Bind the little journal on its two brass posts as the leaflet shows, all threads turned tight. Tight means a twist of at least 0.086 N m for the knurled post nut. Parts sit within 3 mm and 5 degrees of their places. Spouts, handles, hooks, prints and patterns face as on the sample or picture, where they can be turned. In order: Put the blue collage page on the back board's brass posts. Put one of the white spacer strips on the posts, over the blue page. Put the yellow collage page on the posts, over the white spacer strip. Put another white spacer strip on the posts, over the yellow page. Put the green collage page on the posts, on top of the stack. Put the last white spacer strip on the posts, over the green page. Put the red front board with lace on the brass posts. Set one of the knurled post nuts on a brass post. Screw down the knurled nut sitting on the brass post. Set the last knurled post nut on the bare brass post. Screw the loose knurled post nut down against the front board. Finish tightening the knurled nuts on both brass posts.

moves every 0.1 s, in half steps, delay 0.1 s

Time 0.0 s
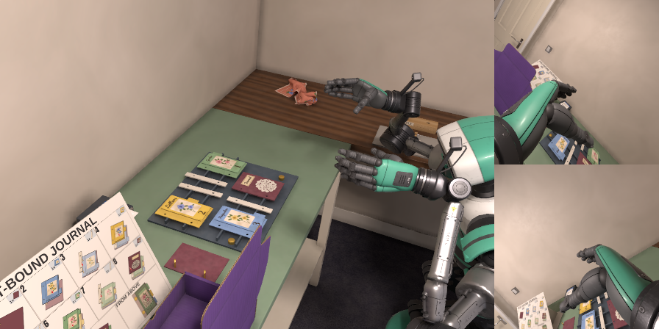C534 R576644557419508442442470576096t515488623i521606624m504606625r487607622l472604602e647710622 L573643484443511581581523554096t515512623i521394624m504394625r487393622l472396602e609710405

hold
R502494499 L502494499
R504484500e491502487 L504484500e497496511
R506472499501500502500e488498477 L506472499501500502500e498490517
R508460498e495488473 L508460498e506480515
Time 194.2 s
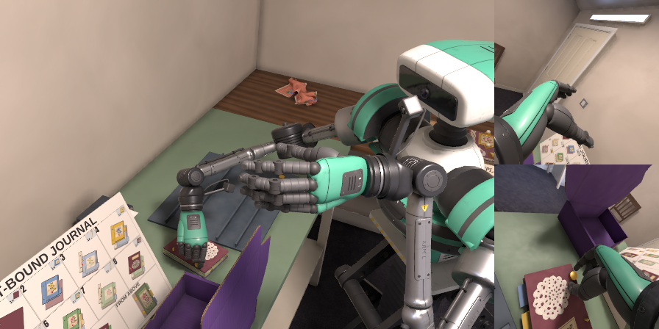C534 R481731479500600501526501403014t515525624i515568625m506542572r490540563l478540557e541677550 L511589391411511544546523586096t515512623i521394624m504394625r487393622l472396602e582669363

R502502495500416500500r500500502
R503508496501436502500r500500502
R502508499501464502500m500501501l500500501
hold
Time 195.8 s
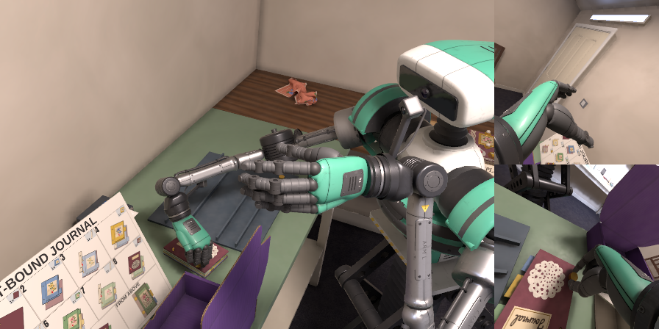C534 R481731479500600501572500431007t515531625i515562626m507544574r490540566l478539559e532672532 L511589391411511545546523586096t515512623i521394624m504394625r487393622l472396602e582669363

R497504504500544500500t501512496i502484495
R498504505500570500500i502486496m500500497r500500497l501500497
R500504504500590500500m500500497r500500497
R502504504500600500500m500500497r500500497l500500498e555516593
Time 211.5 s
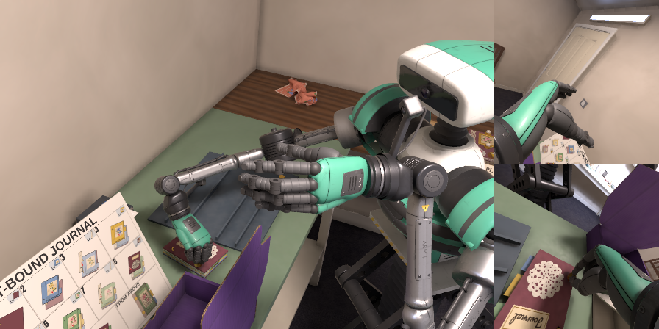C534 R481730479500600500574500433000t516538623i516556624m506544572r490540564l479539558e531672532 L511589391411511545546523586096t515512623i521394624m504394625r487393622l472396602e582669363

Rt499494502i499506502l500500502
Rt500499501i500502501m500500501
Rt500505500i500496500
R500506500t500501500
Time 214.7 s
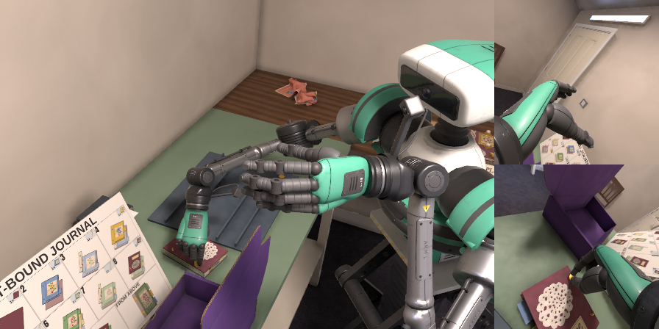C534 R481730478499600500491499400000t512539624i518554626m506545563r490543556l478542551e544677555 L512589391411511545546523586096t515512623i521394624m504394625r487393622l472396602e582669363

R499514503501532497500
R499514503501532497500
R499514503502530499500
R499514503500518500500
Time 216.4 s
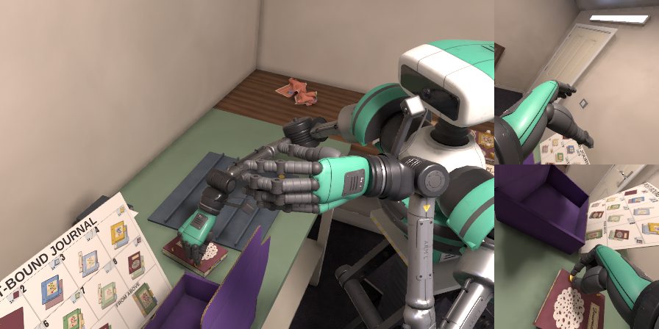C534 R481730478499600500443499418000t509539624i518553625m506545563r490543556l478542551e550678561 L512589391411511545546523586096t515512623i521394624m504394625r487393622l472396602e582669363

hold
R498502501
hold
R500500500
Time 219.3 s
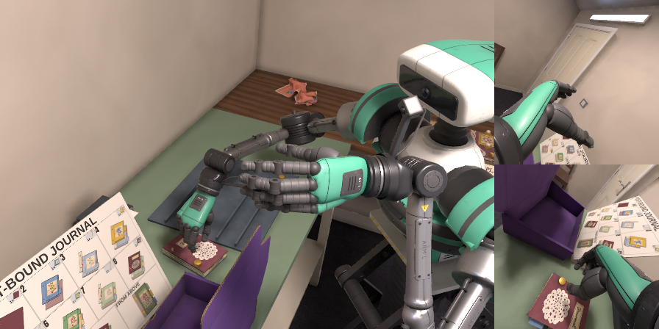C534 R481715478500600500447500415019t515523624i515570625m506544574r490540566l479539560e548673562 L511589391411511545546523586096t515512623i521394624m504394625r487393622l472396602e582669363

R498514501500460500500t501507499i501493499m500500499r500500499l500500499
R498526501500436500500t500503500i500498500m500499500r500500501l501500500
R498532501500418500500t500505499i500496499r499500500
R498534501500410500500t501512497i501489497m500500498r500500498l500500498
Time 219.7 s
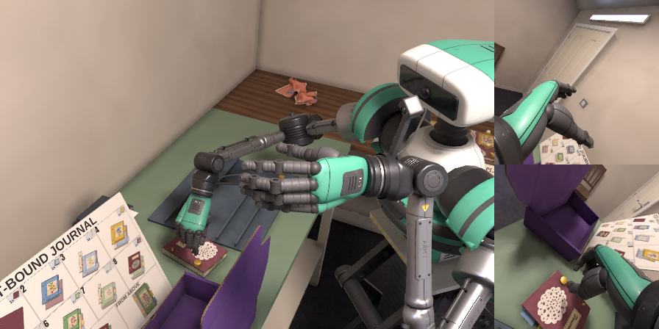C534 R481719478500600500478500402013t515527624i516567625m506543574r490540566l479539559e546674560 L511589391411511544546523586096t515512623i521394624m504394625r487393622l472396602e582669363

R496532502500412500500t500502500i500498500m500501500r500501500l499500500
R498532501500430500500t501507498i501493498m500500498r500500499l500500499
R500528500498454501500t499493502i499506502m500500501r500500502l500500501
R501522502500478500500m500500501
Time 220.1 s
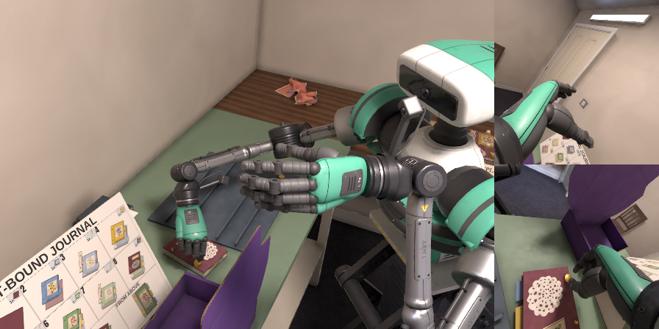C534 R480725479500600500529500404005t516533623i516561624m506544573r490541565l478539559e538675547 L511589391411511544546523586096t515512623i521394624m504394625r487393622l472396602e582669363

R499514503501492502500r500500501
R500508500
hold
R500500500
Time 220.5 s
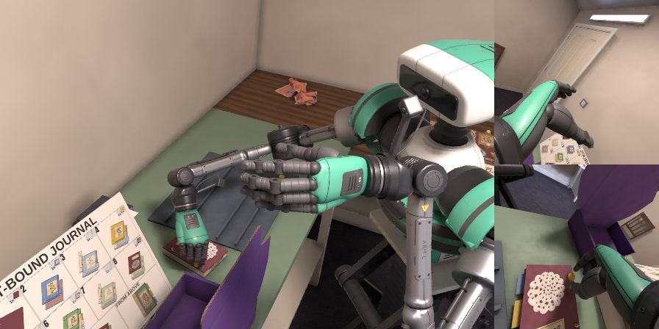C534 R480729479500600500539500408012t515527624i516565625m506544574r490540566l478539559e537675544 L511589391411511545546523586096t515512623i521394624m504394625r487393622l472396602e582669363

hold
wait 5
R503498501t500506500i500495500
hold
Rt500506500i500495500
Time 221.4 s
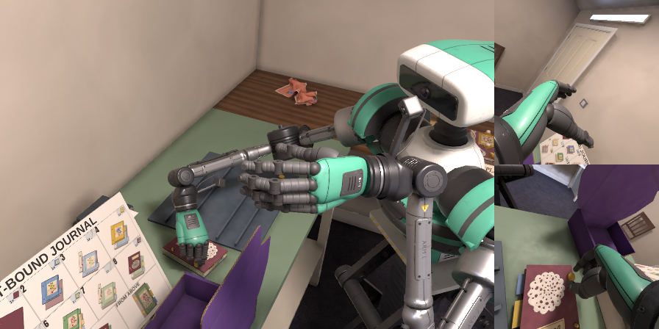C534 R481729479500600500539500408009t515530625i516563626m506544574r490540566l478539559e537675544 L511589391411511545546523586096t515512623i521394624m504394625r487393622l472396602e582669363

R500500500t501507498i501494498r500500499
R500504500t500501500i500499500r500499500
R500506500r500500501
R502506499r500500501
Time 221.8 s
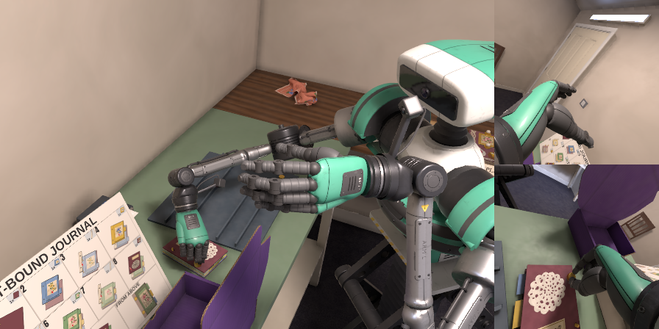C534 R481730479500600500538500408001t515535624i516559625m506544574r490540566l478539559e537676544 L511589391411511545546523586096t515512623i521394624m504394625r487393622l472396602e582669363

R502506499
hold
hold
Rt500501500
hold
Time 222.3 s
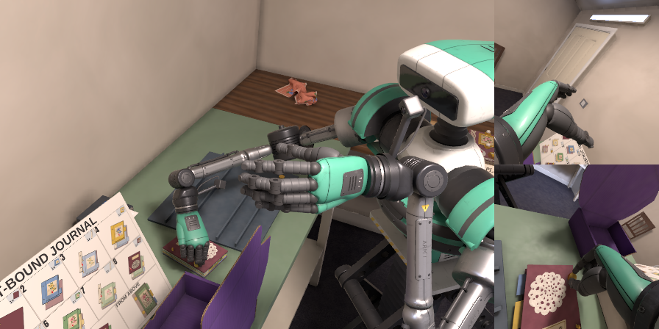C534 R481730479500600500539500408002t515535625i516559625m506544574r490540566l478539559e538676544 L511589391411511545546523586096t515512623i521394624m504394625r487393622l472396602e582669363

Rt500505499i500496499r500500499
R500504500t501508498i501493498m500500498r500500498l501500499
R500506500t501508498i501493498r500500497l501500498
R500508500t501509497i501492497m500500497
R501510502500502500500t501510497i502492497m500500497r500500497l500500498
R500510500499516498500t501511497i502491497m500500497r500501498l500501498
R500510500501530497500t501511496i502491497r500501498
R501510502502538499500t501512496i501490497m500500498r500501498l500501498
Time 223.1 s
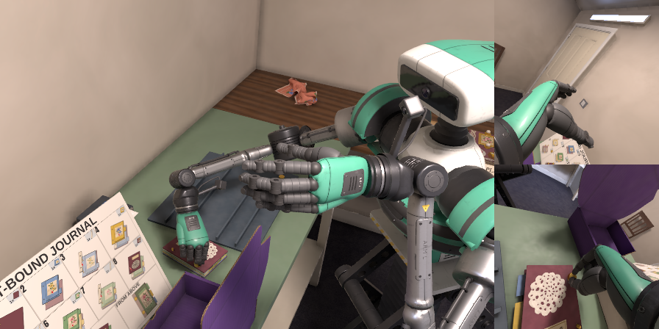C534 R481730479500600500535500406000t515536624i517556624m506544570r490540562l479540556e538676545 L511589391411511545546523586096t515512623i521394624m504394625r487393622l472396602e582669363

R501510502500538500500t502513495i501489496m500500498
R500510500500540500500t502513496i501488496r500501498
R498510501500540500500t503514495i502487495m500500498l500500499e518500531
R498510501500540500500
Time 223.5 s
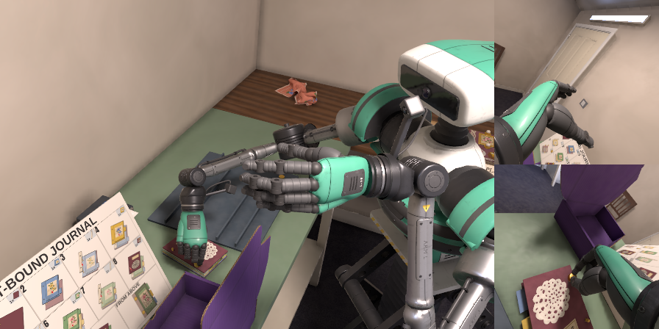C534 R481730478500600500509500400000t513538623i517555624m506544568r490541560l478541555e542678551 L512589391411511545546523586096t515512623i521394624m504394625r487393622l472396602e582669363

R498510501499538498500t504516494i502486494r500500499
R499510503500524500500t505517494i502485493m500500499r500500499l500500499
R499510503500510500500t505518493i502484492r500501498
Rt505519493i503482492m500500498
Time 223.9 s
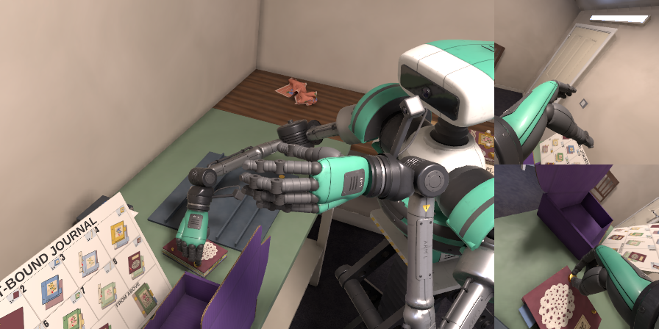C534 R481730478500600500485500401000t512538623i516555625m506544566r490542559l478541554e545677556 L512589391411511545546523586096t515512623i521394624m504394625r487393622l472396602e582669363

Rt506520492i504481491l501501499
R498510501502504499500
R496514502502514499500t506522491i504479490m500501499r499500499l500501499
R496516502500528500500
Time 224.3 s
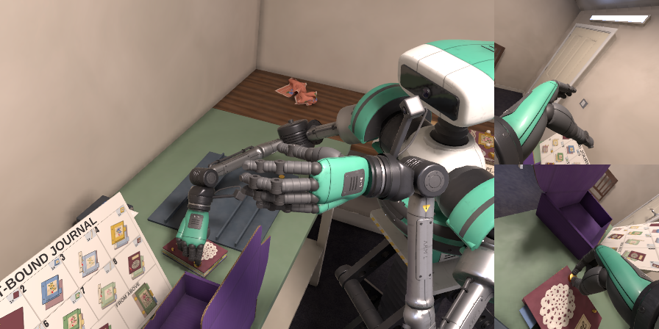C534 R481730478500600500484500401000t511539623i516555624m507544565r490543558l479541553e546677556 L512589391411511545546523586096t515512623i521394624m504394625r487393622l472396602e582669363

R499516503500534500500t506523490i504478489m500501499r500500499l500500499
R499516503499536498500
R498516501501536497500
R499516503502534499500
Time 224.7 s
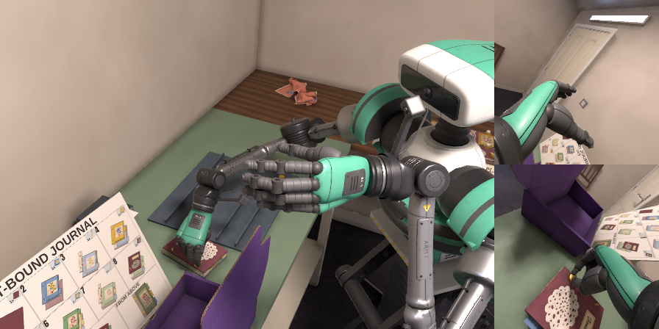C534 R481730478500600499463499407000t510539623i518555624m507545564r490542557l478542552e548677559 L512589391411511545546523586096t515512623i521394624m504394625r487393622l472396602e582669363

R499516503502522499500
hold
hold
R498502501500500500500
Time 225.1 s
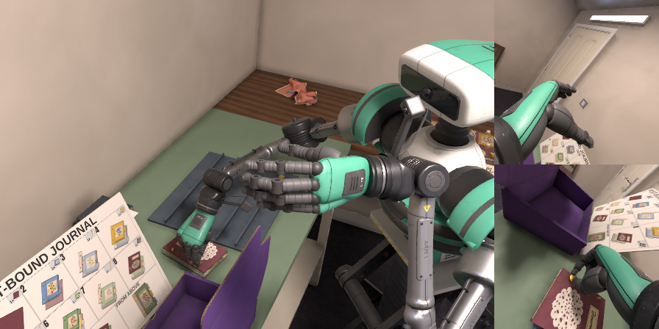C534 R481730478499600500449499414000t508539623i518554624m507545564r490542557l478542551e549678560 L512589391411511545546523586096t515512623i521394624m504394625r487393622l472396602e582669363

hold
hold
R498502501
hold
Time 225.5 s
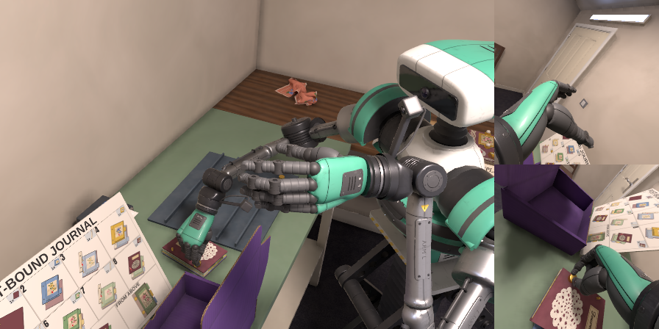C534 R481730477499600500450499414000t509539623i518554624m507545564r490542557l478542551e549678560 L511589391411511545546523586096t515512623i521394624m504394625r487393622l472396602e582669363

R500500500
hold
hold
hold
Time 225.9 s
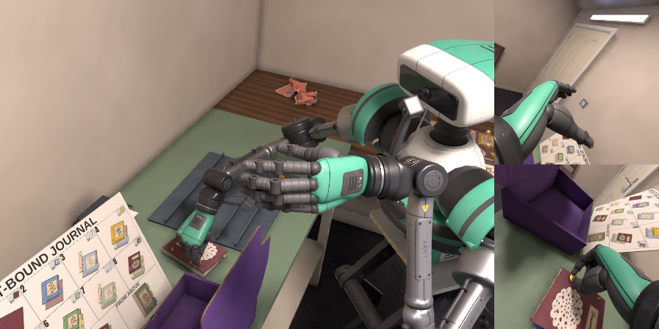C534 R481730477499600500449499414000t509539623i518554624m507545564r490542557l478542551e549678560 L511589391411511545546523586096t515512623i521394624m504394625r487393622l472396602e582669363

R501508502500496500500m500500499r499501499
R500514504502492499500t508515494i501486493m500499502r500500501l501499501
R500514504501492497500t507499500i499501499m500499506r500499504l501499504
R500510504t506488501i497512501m500499510r500499506l500499505
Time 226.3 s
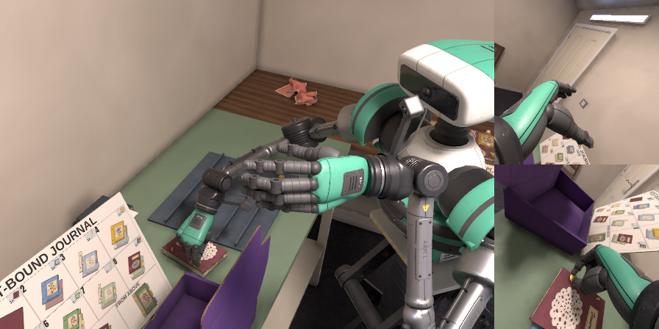C534 R481730478499600499451499413000t509539623i518554624m507545563r490543556l478542551e549678560 L511589391411511545546523586096t515512623i521394624m504394625r487393622l472396602e582669363

R500506504t506486502i497514501m500499508r500499504l500499504
R501502502t506484502i497515502m500500502
Ri498508501m500500502r500500502l500500502
Rt500498500i499501500r500500502l500500502
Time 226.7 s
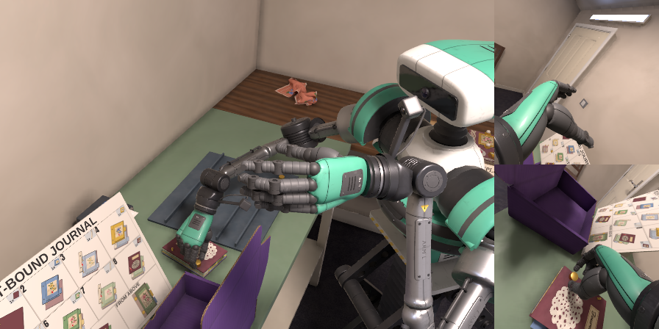C534 R481731478501600500453500412014t515526624i515568625m507544573r490541562l478540557e549678560 L511589391411511545546523586096t515512623i521394624m504394625r487393622l472396602e582669363

Rt499502500i500498500
Rr500500502
R500498500t499499500i501500500l501500501
R500490500i500501500r500499501
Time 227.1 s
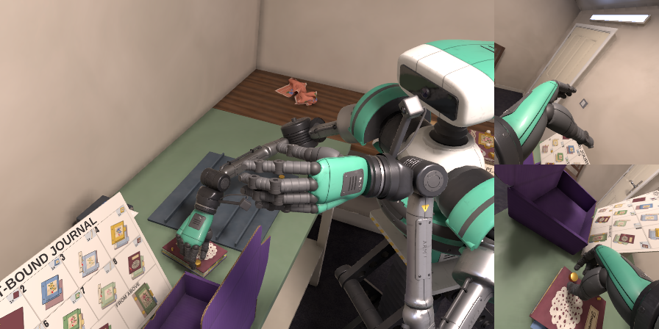C534 R481731478500600500453500412016t516525624i515569626m507544574r490541564l478540558e549678560 L511589391411511545546523586096t515512623i521394624m504394625r487393622l472396602e582669363

R500478500r500499501l500499501
R500456500
R502436499
R500436500
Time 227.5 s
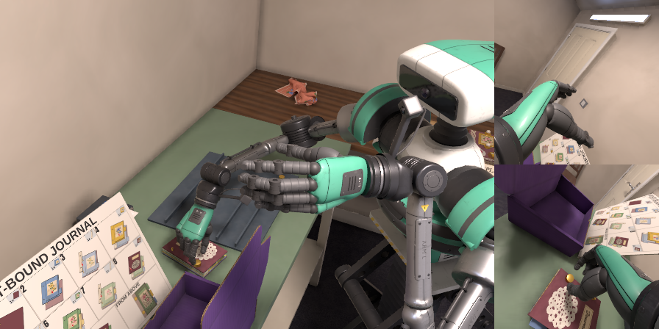C534 R481724478500600500453500412019t515523624i515570626m507544574r490540566l478539560e548676561 L511589391411511545546523586096t515512623i521394624m504394625r487393622l472396602e582669363

R500450500l501500500
R500472500
hold
hold
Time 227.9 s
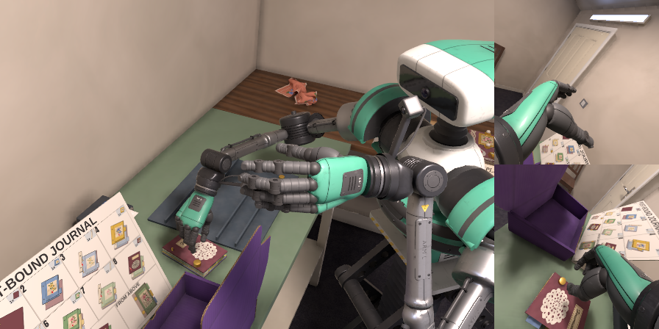C534 R481716478500600500453500412019t515523624i515570626m507544574r490540566l479539560e547673562 L511589391411511545546523586096t515512623i521394624m504394625r487393622l472396602e582669363

hold
R510494515500500504500t500501500i500499500
R521488536500502509500
R539480567498506514500
R553474590496506518500t500501500
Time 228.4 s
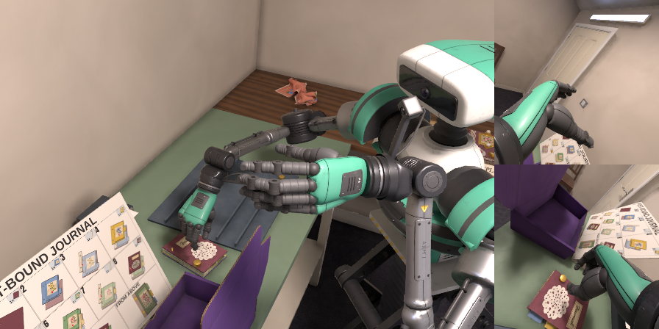C534 R482715480498600500453499412018t515523624i515570626m507544574r490540566l479539560e550672566 L511589391411511545546523586096t515512623i521394624m504394625r487393622l472396602e582669363

R559474596496506518500
R554476591498506517500
R554480587500504513500
R557486592502504508500e558304520
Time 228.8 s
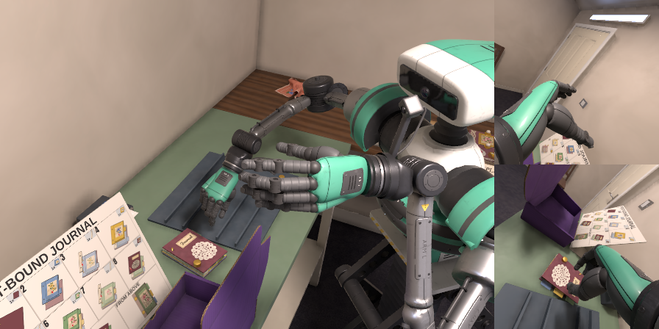C534 R493710500484599498449490414017t515524624i515569626m507544574r490540566l479539560e566649585 L511589391411511545546523586096t515512623i521394624m504394625r487393622l472396602e582669363

R561492604505506504500e559320492
R562496614505510502500e570362484
R561498617508510498500e590424496
R557498610508510498500e607484510
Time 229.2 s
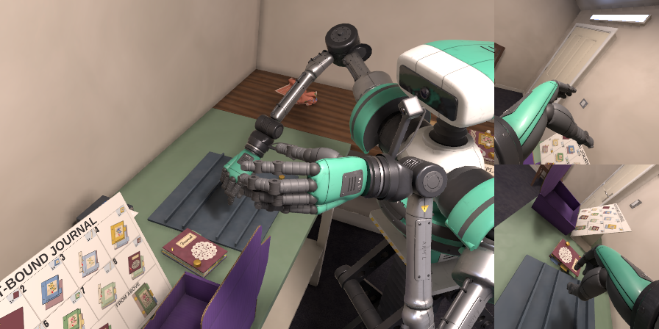C534 R504708518480598500447489416017t515524624i515569626m507544574r490540566l479539560e578613586 L511589391411511545546523586096t515512623i521394624m504394625r487393622l472396602e582669363

R557500601505508497500
R559502605505508497500
R563502609507508496500
R562508607504508495500
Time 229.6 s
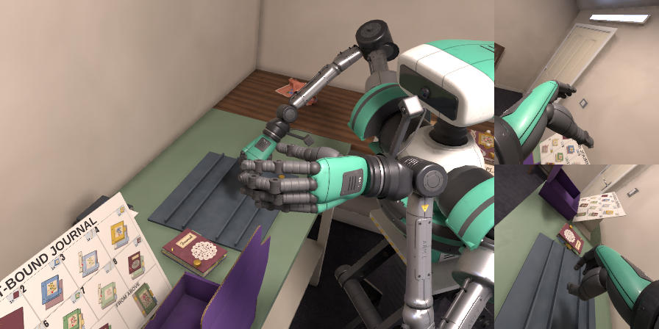C534 R517707543481598507440494420017t515524624i515569626m507544574r490540566l479539560e602612588 L511589391411511545546523586096t515512623i521394624m504394625r487393622l472396602e582669363

R560516602501506493500
R552526592497504490500
R546536584495504487500
R541542580493504486500
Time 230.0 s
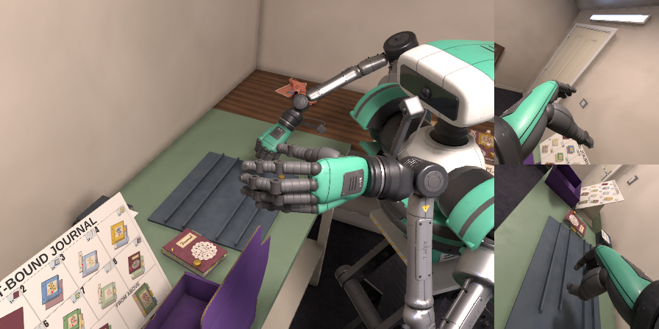C534 R528709562484598509436496423017t515524624i515569626m507544574r490540566l479539560e621619585 L511589391411511545546523586096t515512623i521394624m504394625r487393622l472396602e582669363

R539542579493504486500e503526505
R540540576493502486500e497522506
R539538570494502488500e492522506
R529530555494502489500
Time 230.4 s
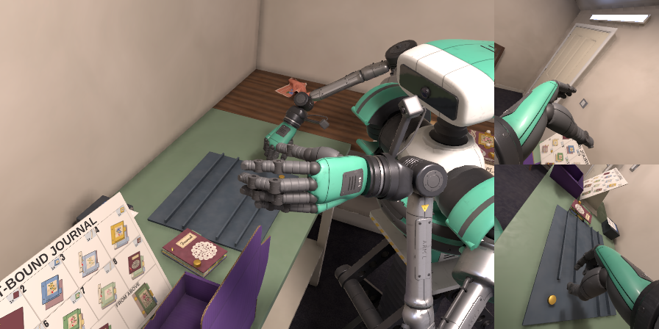C534 R537718578493600504434499425017t515524624i515569626m507544574r490540566l479539560e623625586 L511589391411511545546523586096t515512623i521394624m504394625r487393622l472396602e582669363

R518520536496502493500
R509510518
hold
hold
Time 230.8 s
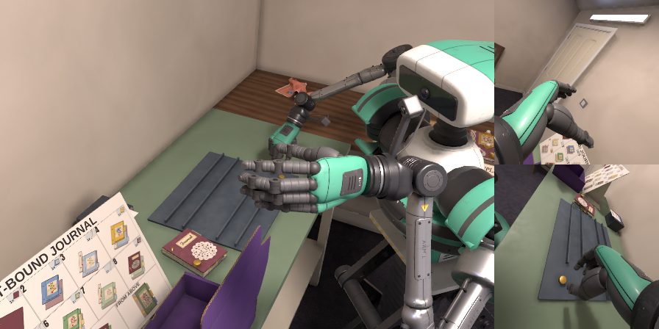C534 R543724589500600500433500426017t515524624i515569626m507544574r490540566l479539560e622628587 L511589391411511545546523586096t515512623i521394624m504394625r487393622l472396602e582669363

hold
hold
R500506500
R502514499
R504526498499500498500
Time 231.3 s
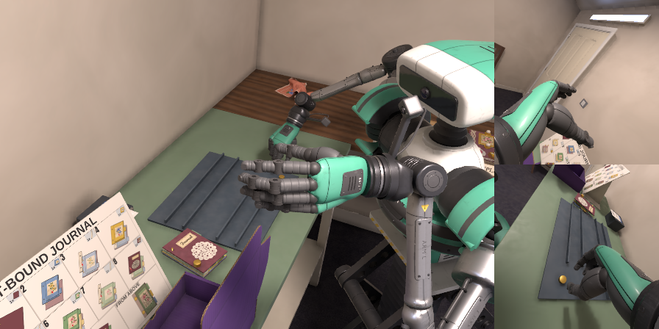C534 R543724589500600501433500426017t515524624i515569626m507544574r490540566l479539560e622628587 L511589391411511545546523586096t515512623i521394624m504394625r487393622l472396602e582669363

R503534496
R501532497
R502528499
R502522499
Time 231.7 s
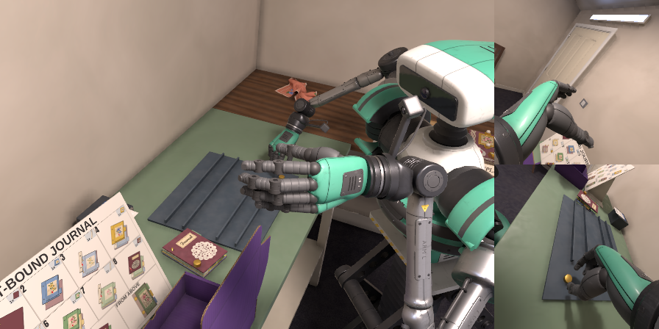C534 R544730588501600500433500426017t515524624i515569626m507544574r490540566l479539560e620631588 L511589391411511545546523586096t515512623i521394624m504394625r487393622l472396602e582669363

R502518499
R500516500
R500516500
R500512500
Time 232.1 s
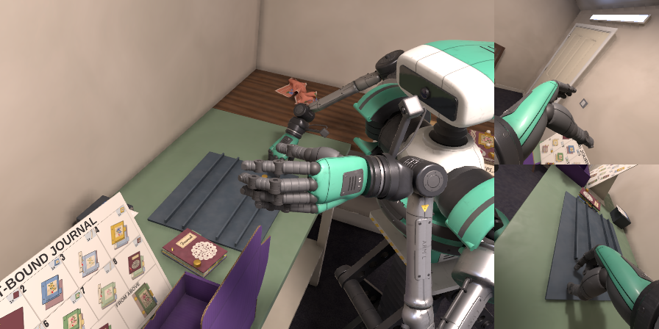C534 R544735588500600500433500426017t515524624i515569626m507544574r490540566l479539560e619634588 L511589391411511545546523586096t515512623i521394624m504394625r487393622l472396602e582669363

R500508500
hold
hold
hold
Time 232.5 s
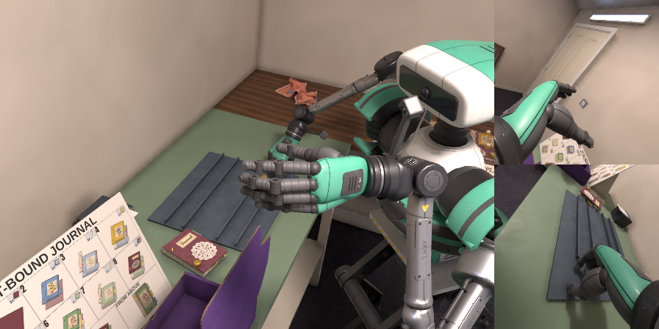C534 R544736588500600500433500426017t515524624i515569625m507544574r490540566l479539560e618635589 L511589391411511545546523586096t515512623i521394624m504394625r487393622l472396602e582669363

R500494500
R497484499500498500500
R486474498500488500500
R470468500500474500500
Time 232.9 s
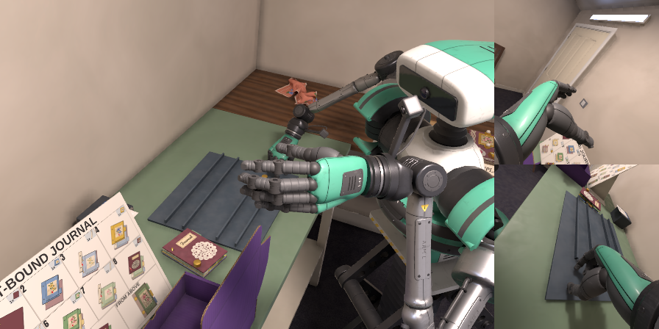C534 R544734588500600500434500425017t515524624i515569626m507544574r490540566l479539560e619634588 L511589391411511545546523586096t515512623i521394624m504394625r487393622l472396602e582669363

R450472499500458500500
R438478498500448500500
R443484498500454500500
R459488499500466500500
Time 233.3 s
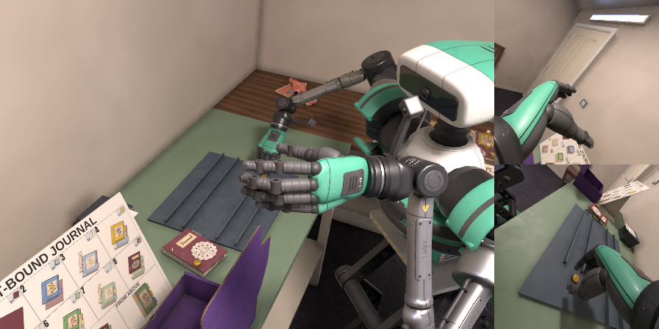C534 R535729588500600500456500410017t515524624i515569626m507544574r490540566l479539560e609635591 L511589391411511545546523586096t515512623i521394624m504394625r487393622l472396602e582669363

R479492499500482500500
hold
hold
hold
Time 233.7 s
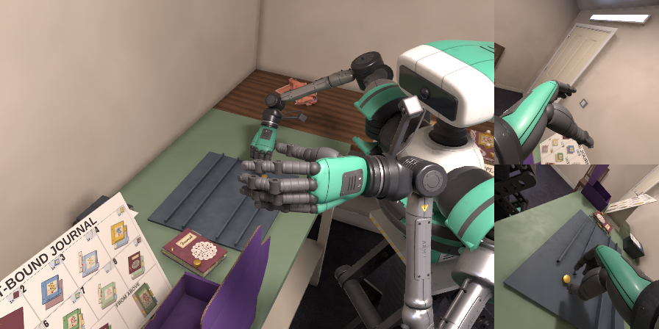C534 R529728588500600500470500404017t515524624i515569626m507544574r490540566l479539560e601637592 L511589391411511545546523586096t515512623i521394624m504394625r487393622l472396602e582669363

hold
R500508500
R502514499
R502520499
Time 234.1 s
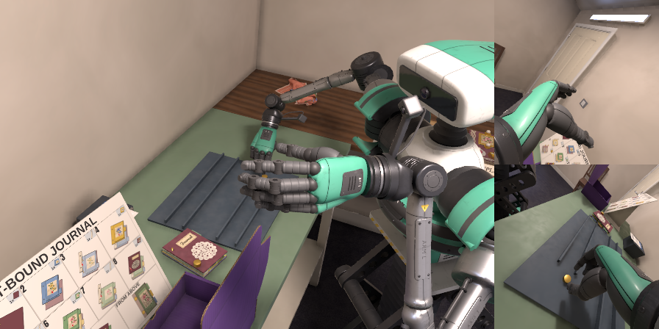C534 R529729588500600500470500405017t515524624i515569626m507544574r490540566l479539560e601637592 L511589391411511545546523586096t515512623i521394624m504394625r487393622l472396602e582669363

R502524499
R500522500
R500520500
R500518500
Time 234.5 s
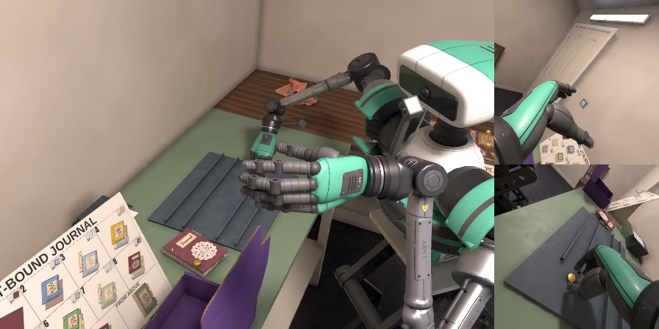C534 R530733588500600500470500405017t515524624i515569626m507544574r490540566l479539560e599638592 L511589391411511545546523586096t515512623i521394624m504394625r487393622l472396602e582669363

R500516500
R500512500
R500508500
hold
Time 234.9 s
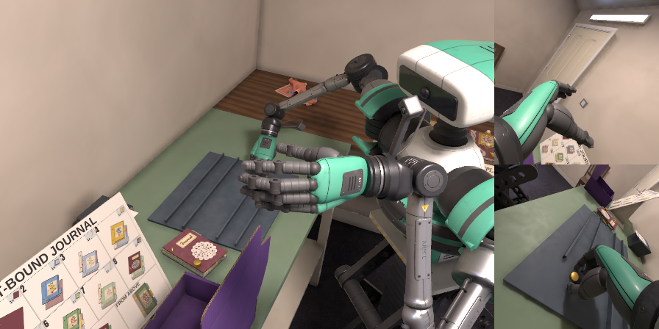C534 R530736588500600500470500405017t515524624i515569626m507544574r490540566l479539560e597639592 L511589391411511545546523586096t515512623i521394624m504394625r487393622l472396602e582669363

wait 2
R500500500t500502500i500497500
Rt500504500i500495500
R501498502t500504500i500494500
Rt500504500i501494500
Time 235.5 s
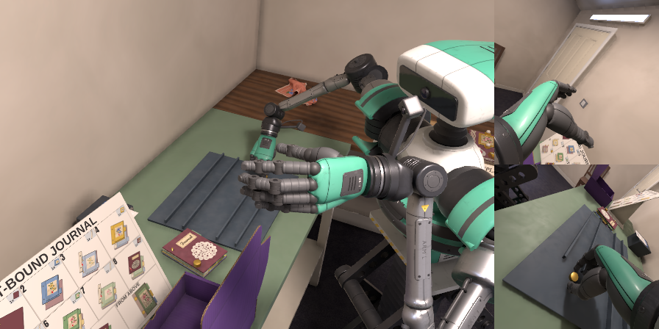C534 R529736588500600500470500405014t515527624i515567626m507544574r490540566l479539560e597639592 L511589391411511545546523586096t515512623i521394624m504394625r487393622l472396602e582669363

Rt500504500i501494500
R500500500t500504500i501494500
Rt500501500i500498500
Rt500503499i500495498
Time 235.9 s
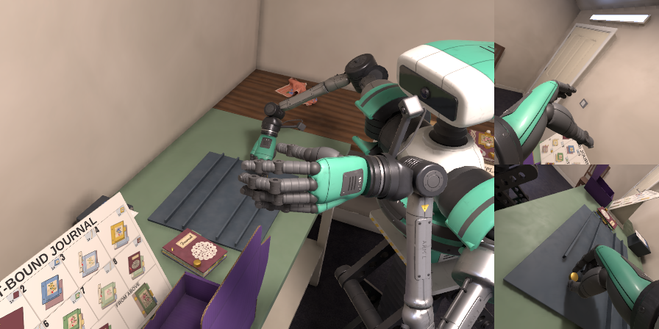C534 R530736588500600500470500405008t515529625i516561626m507544574r490540566l479539560e597639592 L511589391411511545546523586096t515512623i521394624m504394625r487393622l472396602e582669363

Rt501508498i501491497m500500497r500500498l500500498
Rt501512497i502489496r500500497
Rm500500497l501500497
Rt500509498i501493498m500500497r500500497
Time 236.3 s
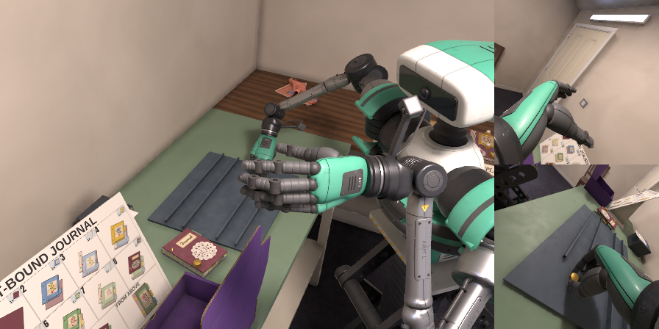C534 R530736588500600500470500405006t515530624i516559625m507544572r490540564l479539558e597639592 L511589391411511545546523586096t515512623i521394624m504394625r487393622l472396602e582669363

Rt500505499i500496499m500500497r500500497l501501497
Rm500500497
R500498500m500500497r500501498
R500492500l500501499
